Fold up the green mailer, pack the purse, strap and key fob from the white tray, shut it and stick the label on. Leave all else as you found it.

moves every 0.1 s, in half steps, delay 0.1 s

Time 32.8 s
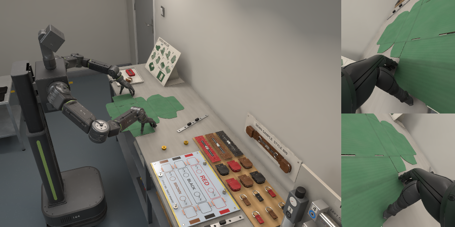C533 R463774628498600498561503579081t513490603i518589604m503590605r489590602l476588586e411720547 L418774739497600501403497523080t513510603i518410604m503411605r489410602l476412586e326715762

R471494487499494502500 L487496495500504500500m501501501
R494466498499500502500 L504468501500500500500
R517438506500504500500 L521438506500494500500
R522438510i500501500 L523438506m500499500
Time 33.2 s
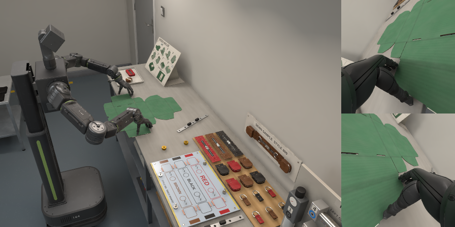C533 R458773625498600497559503581081t513490603i518588604m503590605r489590602l476588586e408718544 L416773739497600501403497524080t513510603i517413605m504412606r489410602l476412586e324715763

L516460504i500498499m499498499
R504484501500502500500
R500494500
hold
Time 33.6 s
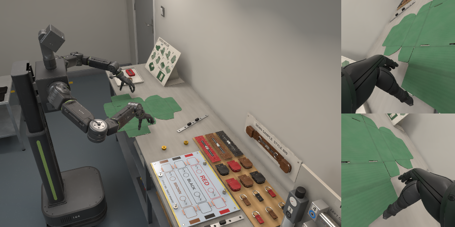C533 R461766627498600498560503580081t513490603i518588605m503589605r489590602l476588586e410716545 L420766740497600501402497522080t513511603i517414605m503411605r489410602l476412586e326713763

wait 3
R499500497 L498500499
hold
L497500501
R500500500
hold
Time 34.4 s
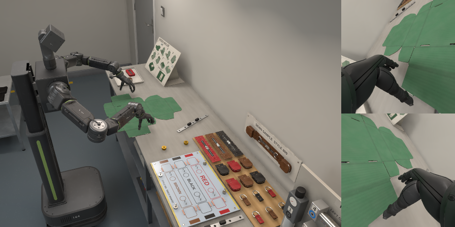C533 R462766627498600498561503579081t513490603i518588605m503589605r489590602l476588586e410716545 L420766740497600501402497522080t513511603i517415605m503410605r489410602l476412586e326713763

hold
hold
R500498500 L503498499 B499500500
R504498500 L507498498 B497501500
R513498499 L515498499 B494502500
